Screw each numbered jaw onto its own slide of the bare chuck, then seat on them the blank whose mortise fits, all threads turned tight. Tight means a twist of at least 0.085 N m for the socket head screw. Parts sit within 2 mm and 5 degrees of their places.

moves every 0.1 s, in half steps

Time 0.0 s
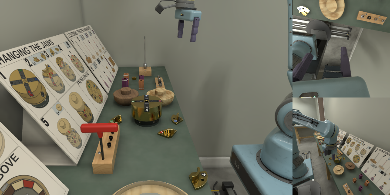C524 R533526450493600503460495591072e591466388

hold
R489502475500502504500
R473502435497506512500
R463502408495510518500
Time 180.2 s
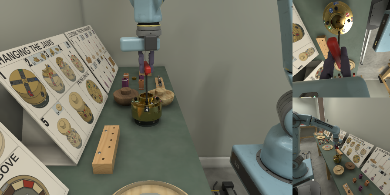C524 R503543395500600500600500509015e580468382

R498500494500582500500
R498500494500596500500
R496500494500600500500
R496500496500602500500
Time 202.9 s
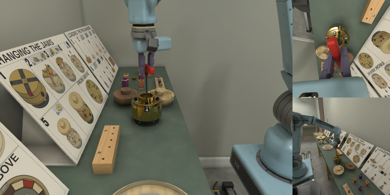C524 R500544394500600500406500465015e576469376

R498502506498604500500
R500502506500606500500
R502502506500606500500
R502502506498606500500
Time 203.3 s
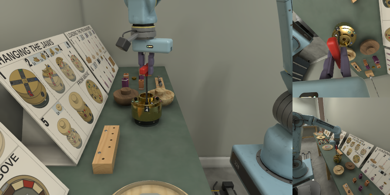C524 R500544395500600500409500542015e575469375

R504502506498606500500
R504502504500606500500
R506502502500604500500
R506502502500604500500
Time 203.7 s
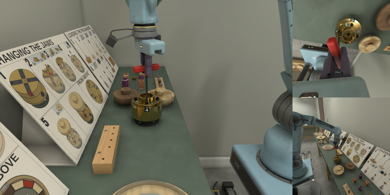C524 R501544396501600500465500594015e575469373

R506502502500598500500
R506502500500584500500
R504502500500572500500e506498502
R504502498500568500500
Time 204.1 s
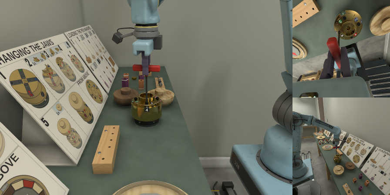C524 R502544396500600500525500597015e576469372

R504502498500560500500
R502502498500536500500
R502502500500514500500
hold
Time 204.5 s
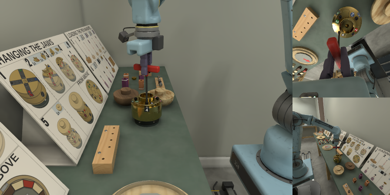C524 R502544396500600500545500589015e576469372

hold
R498502500500484500500
R498502500500470500500
R498502500500474500500
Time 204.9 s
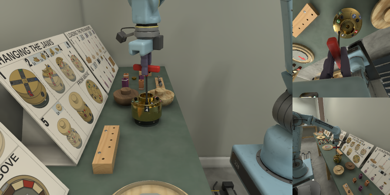C524 R502544396500600500534500594015e576469372

hold
hold
R500494500
R498484496500492500500
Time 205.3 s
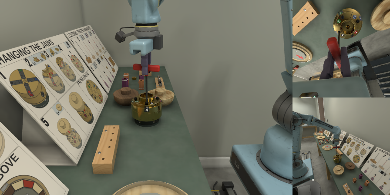C524 R502543396500600500531500595015e576469372

R489480479500454500500
R478486459500414500500
R473496447500396500500
R471502442500394500500
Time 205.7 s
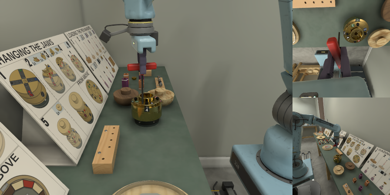C524 R497541387500600500470500595015e575469372

R473508443500394500500
R471510442500394500500
R473512445498394500500
R471512444498392500500
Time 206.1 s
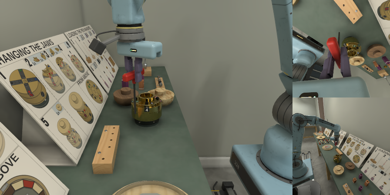C524 R491543375500600500411500545015e571471370

R471514444500394500500
R473514443500394500500
R473514445500394500500
R473514445500392502500
